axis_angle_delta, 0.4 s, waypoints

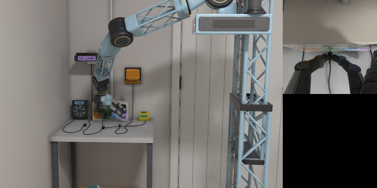R 707 -508 49, 1 -49 -87, -100 0 -1, 8, tips 0 -16 174, 30 126 155, 0 15 177, -30 127 155. Base. Camera 245 1682 534, 10 -98 -15, -99 -10 0

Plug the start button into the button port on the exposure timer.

position: 0.0 -1.6 -0.3; rotation: 0.12 0.01 -0.99 0.5; gripper: 0.0; thumb: 0.0 2.9 -1.5; index: 0.0 0.0 0.0; middle: 0.0 -4.3 -2.8; ring: 0.0 0.0 0.0
base: 0.0 0.0 0.0
